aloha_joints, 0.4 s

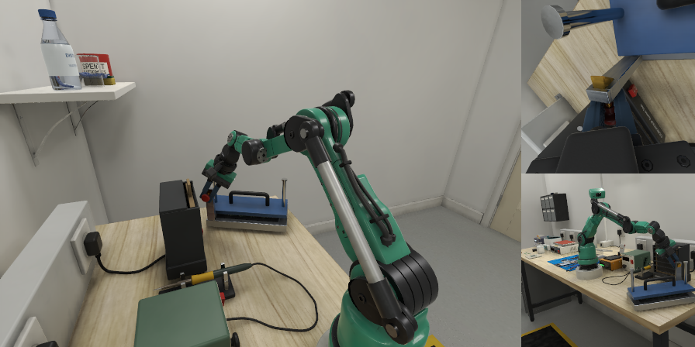R joints 37 44 114 25 73 33, 425 -226 872, 48 14 -87, -83 -25 -50, 11. Camera 40 256 1184, 40 -84 -38, -90 -43 0
[0.638, 0.773, 1.983, 0.434, 1.268, 0.568, 0.14]

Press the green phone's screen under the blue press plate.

[0.642, 0.779, 1.976, 0.437, 1.265, 0.571, 0.49]
